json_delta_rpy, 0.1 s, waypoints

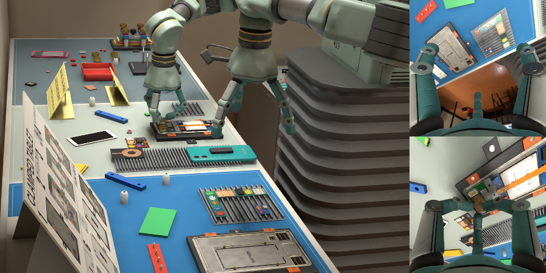R 488 -209 39, 0 0 -100, -48 88 0, 19, tips 0 -17 133, 15 9 132, -15 9 132. L 409 262 221, 0 0 -100, 0 -100 0, 142, tips 0 82 147, 71 -41 147, -71 -41 147. Base. Camera 786 1410 696, -23 -89 -39, -97 22 6

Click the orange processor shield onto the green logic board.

{"right": {"position": {"x": 0.2, "y": -1.3, "z": -8.6}, "rotation": {"roll": 0.1, "pitch": -0.1, "yaw": 1.4}, "grip": 0.03, "thumb": {"thumb_x": 0.0, "thumb_y": 6.8, "thumb_z": -4.0}, "index": {"index_x": -9.0, "index_y": -5.1, "index_z": -6.0}, "middle": {"middle_x": 9.0, "middle_y": -5.1, "middle_z": -6.0}}, "left": {"position": {"x": 0.0, "y": 0.1, "z": -0.1}}, "base": {"forward": -0.5, "left": 0.1, "turn_left": 0.0}}
